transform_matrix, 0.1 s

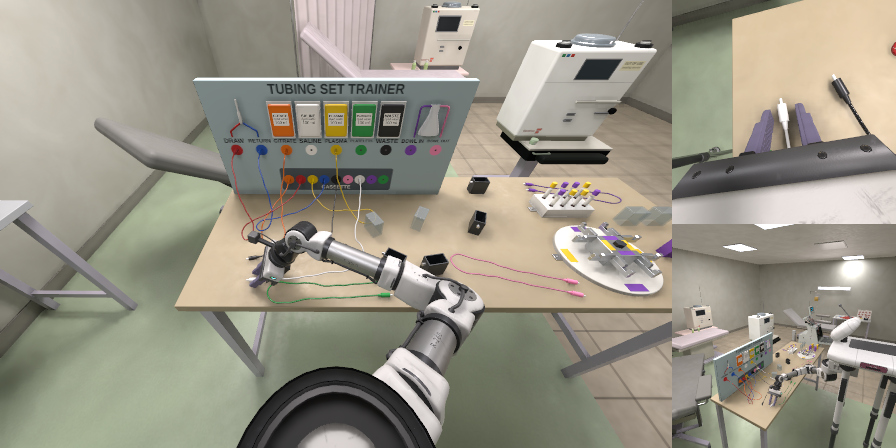R 642 233 16, -4 67 -75, 100 6 0, 32. Base. Head 0 45. Camera 251 0 628, 71 0 -71, 0 -100 0
matrix: -0.043 0.998 -0.041 0.642 0.744 0.059 0.666 0.233 0.667 -0.002 -0.745 0.016; gripper: 0.032
base: 0.000 0.000 0.000
head: 0.001 0.786

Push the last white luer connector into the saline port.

matrix: -0.042 0.998 -0.041 0.642 0.747 0.059 0.663 0.233 0.664 -0.003 -0.748 0.011
head: 0.003 0.786
